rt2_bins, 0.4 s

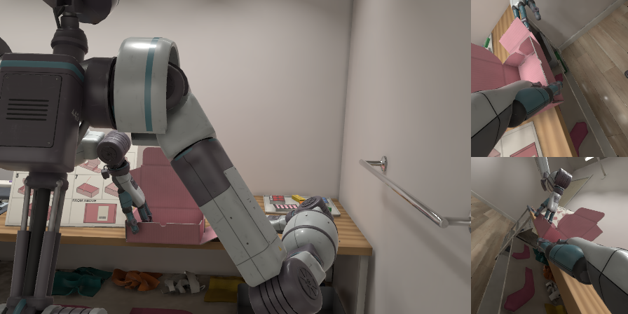R 462 -425 781, 29 31 -90, 35 85 40, 29, tips 88 108 107, 43 152 141, 8 162 149. L 494 5 857, 18 50 -85, -28 85 44, 34, tips 89 -108 107, 42 -152 140, 12 -173 142. Base. Camera -930 -379 1329, 98 1 -17, 2 -100 3

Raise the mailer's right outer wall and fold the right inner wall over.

0 133 146 132 119 120 108 194 128 128 128 128 128 128 128 128 128 128 128 128 128 128 128 215 128 128 128 128 128 128 126 135 132 128 128 128
